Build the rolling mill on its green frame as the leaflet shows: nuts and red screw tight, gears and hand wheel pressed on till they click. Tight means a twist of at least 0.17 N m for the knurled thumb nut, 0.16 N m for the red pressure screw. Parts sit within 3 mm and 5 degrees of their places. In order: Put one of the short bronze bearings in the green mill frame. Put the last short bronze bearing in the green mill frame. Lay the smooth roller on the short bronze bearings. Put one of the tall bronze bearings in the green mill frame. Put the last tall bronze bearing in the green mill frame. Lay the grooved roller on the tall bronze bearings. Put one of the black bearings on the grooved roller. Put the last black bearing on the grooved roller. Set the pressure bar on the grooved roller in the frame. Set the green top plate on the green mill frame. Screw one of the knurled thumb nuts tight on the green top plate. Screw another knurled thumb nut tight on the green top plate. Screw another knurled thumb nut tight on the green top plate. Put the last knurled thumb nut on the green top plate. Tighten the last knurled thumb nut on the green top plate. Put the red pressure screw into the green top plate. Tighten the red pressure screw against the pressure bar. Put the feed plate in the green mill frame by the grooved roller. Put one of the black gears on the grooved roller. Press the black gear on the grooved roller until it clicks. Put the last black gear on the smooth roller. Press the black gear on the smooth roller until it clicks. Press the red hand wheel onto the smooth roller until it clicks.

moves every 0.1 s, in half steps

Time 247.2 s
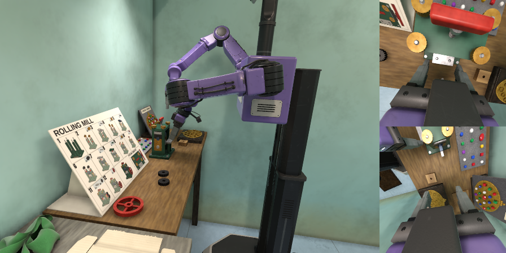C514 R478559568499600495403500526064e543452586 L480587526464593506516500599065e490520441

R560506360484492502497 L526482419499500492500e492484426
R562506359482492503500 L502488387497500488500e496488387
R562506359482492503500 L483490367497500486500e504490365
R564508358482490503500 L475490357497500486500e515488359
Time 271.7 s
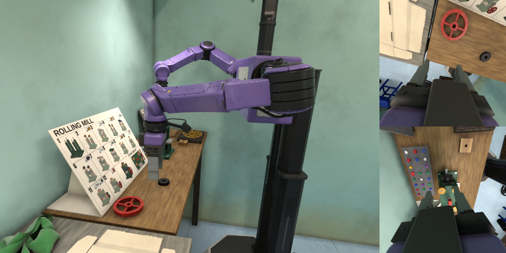C514 R461558544501600500600499498053e524472595 L476578399500600499502501600065e545508360

R501498496 B500500573
R502498498500498500500 L502500500 B500500575
R500500500 B500500573
R500500500 B500500567
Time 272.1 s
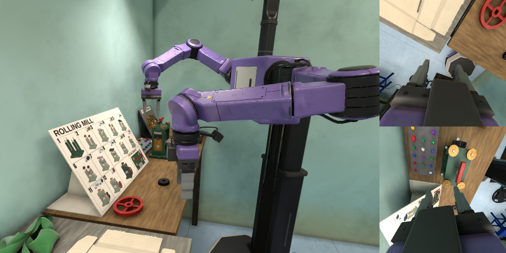C514 R452558515501600500598499520053e503472578 L498578377500600500481501598065e574508354

L500500500 B500500558
R500500502 B500500545
L498498502 B500500530
R500500506 B500500514
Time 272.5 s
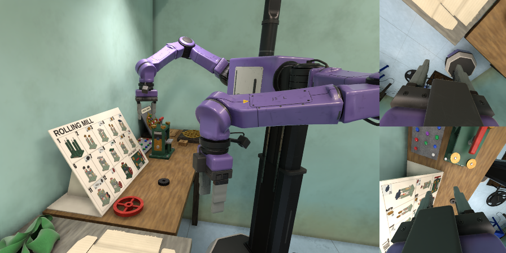C514 R450558499501600500595499532053e491472566 L512578367500600500469500595065e593508353

R499500506500502500500 L496498504
hold
hold
R500500500 L500500500
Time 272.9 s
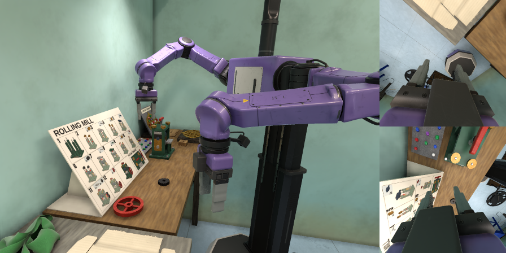C514 R450558500501600500595499531053e491472565 L512578368501600499469501595065e593508353

hold
hold
hold
R507510489502510500500
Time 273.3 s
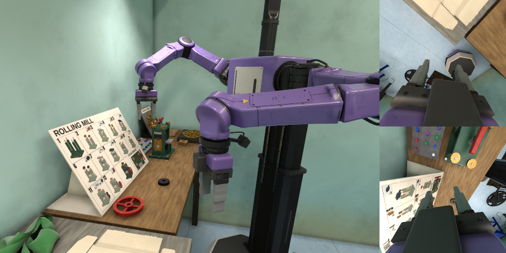C514 R450558500501600500595499531053e491472565 L512578368500600500469501595065e593508353

R515522473506522501500
R527542450512540499500
R537560431516556500503
R546572416520570500500
